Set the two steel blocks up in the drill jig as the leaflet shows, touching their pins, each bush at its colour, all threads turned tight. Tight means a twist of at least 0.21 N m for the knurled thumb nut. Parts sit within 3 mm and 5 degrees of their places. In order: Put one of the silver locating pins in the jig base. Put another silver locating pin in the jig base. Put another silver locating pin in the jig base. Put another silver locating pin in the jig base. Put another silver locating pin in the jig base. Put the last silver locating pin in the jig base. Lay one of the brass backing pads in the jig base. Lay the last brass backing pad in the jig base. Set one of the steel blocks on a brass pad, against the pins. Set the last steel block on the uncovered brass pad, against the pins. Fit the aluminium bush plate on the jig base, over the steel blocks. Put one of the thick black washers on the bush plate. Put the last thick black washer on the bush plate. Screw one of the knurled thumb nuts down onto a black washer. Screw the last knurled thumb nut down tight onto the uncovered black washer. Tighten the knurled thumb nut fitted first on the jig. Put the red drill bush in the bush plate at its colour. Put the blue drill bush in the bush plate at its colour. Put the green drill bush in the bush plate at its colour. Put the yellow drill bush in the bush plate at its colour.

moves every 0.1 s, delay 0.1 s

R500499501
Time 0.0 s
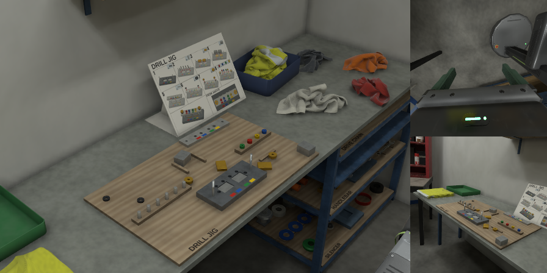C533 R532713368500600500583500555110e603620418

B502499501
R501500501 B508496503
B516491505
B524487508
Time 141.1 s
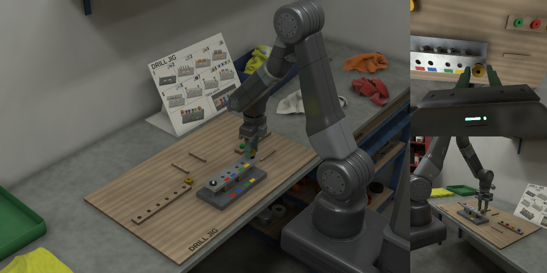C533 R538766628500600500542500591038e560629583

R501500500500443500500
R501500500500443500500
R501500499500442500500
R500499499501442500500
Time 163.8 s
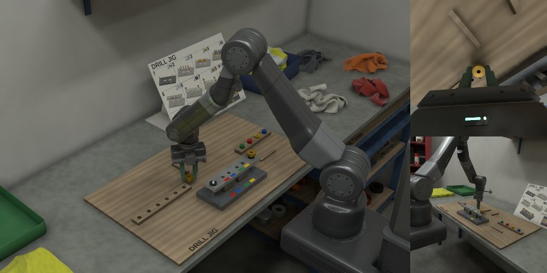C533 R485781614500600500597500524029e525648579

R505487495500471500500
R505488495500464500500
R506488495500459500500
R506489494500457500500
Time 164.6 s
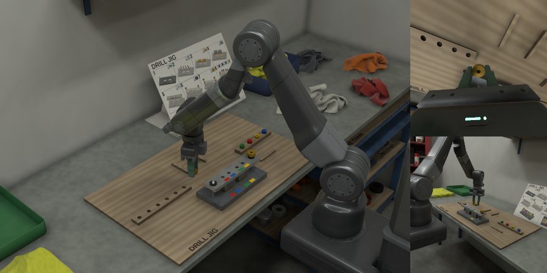C533 R489772609500600500518500598029e533640574

R508491492500455500500
R508491492500455500500
R508492491500456500500
R508492491500456500500
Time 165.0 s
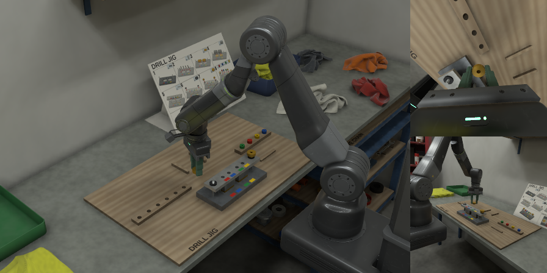C533 R493768606500600500452500588029e537637571

R508493492500455500500
R508493492500455500500
R509493491500456500500
R509493490500456500500
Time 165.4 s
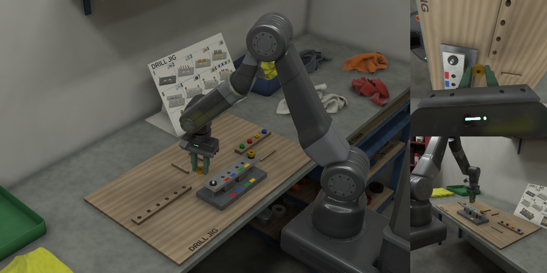C533 R496765602500600500405500530029e541633567

R508493491500456500500
R509494491500455500500
R509494491500455500500
R509494491500457500500
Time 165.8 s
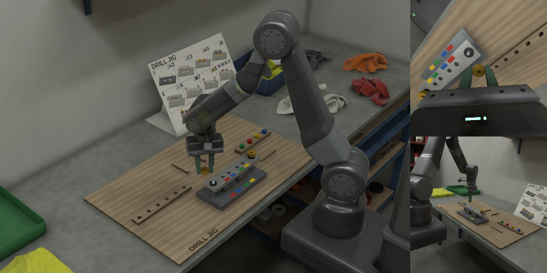C533 R500763598500600500407500463029e545630565

R509494490500459500500
R509494490500463500500
R509496490499469500500
R509498491499477500500
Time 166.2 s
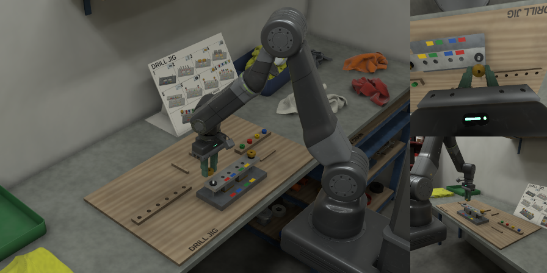C533 R503761594500600500441500419029e549628562

R509500491500484500500
R507504493500491500500
R504507496
R501505499500499500500
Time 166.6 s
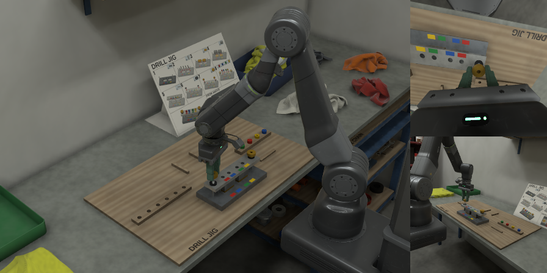C533 R506762591500600500454500411029e549628561

R501501500
hold
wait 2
R501500500
R501501500
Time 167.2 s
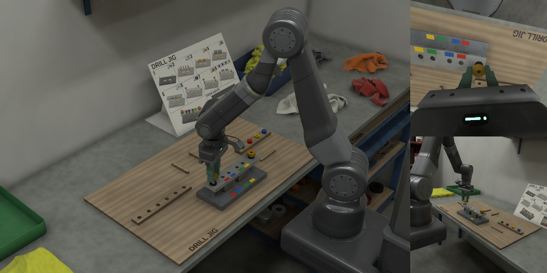C533 R506763591500600500455500411029e549628561

R501503500
R501504500
R501505500
R501503500
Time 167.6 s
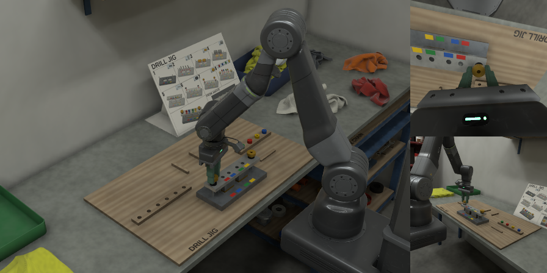C533 R506765591500600500455500411029e548629561

R501499500
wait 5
R501499500500503500500
R501500500500519500500
R501500500500536500500
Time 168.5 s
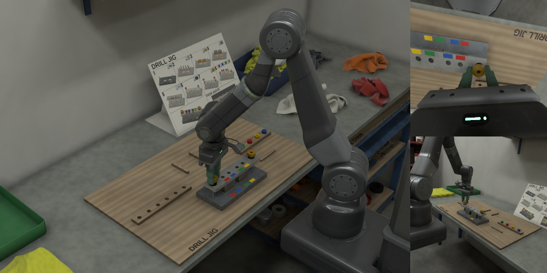C533 R506765591500600500444500417029e547629562

R501500500500548500500
R500500500500555500500
R500500500500558500500
R500500500500558500500
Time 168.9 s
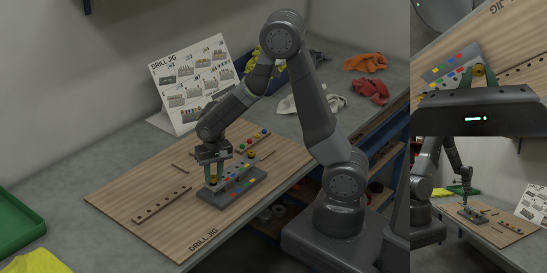C533 R506765591500600500404500471029e547629562

R500500500500558500500
R500500500500559500500
R500500500500559500500
R500500500500558500500
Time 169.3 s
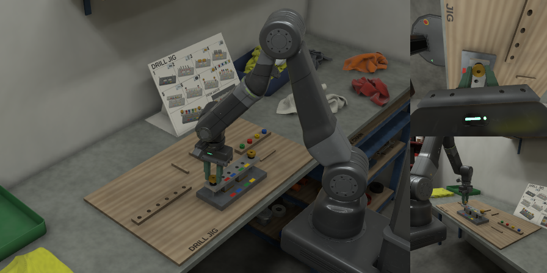C533 R506765591500600500417500556029e547629561

R500500500500558500500
R500500500500559500500
R500500500500559500500
R500500500500558500500
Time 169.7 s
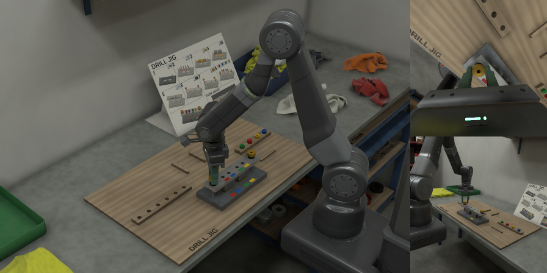C533 R506765591500600500503500600029e547629561

R500500500500558500500
R501500500500559500500
R501500500500559500500
R501500500500558500500
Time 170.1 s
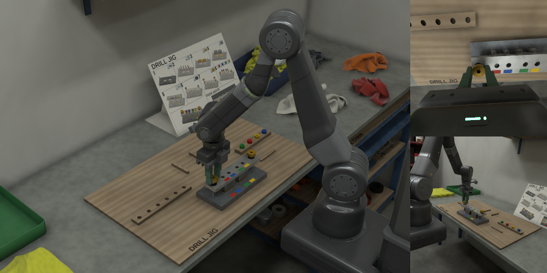C533 R506765591500600500572500569029e547629562

R501500500500558500500
R501500500500559500500
R501500500500559500500
R501500500500558500500
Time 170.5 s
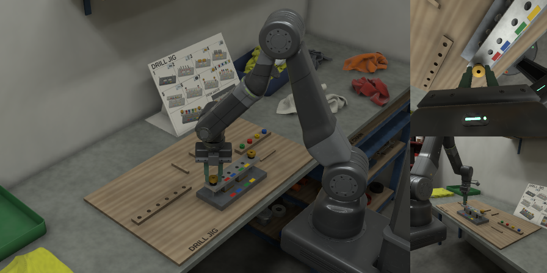C533 R506765591500600500599500488029e547629562

R501500500500558500500
R501500500500558500500
R501500500500559500500
R501500500500557500500
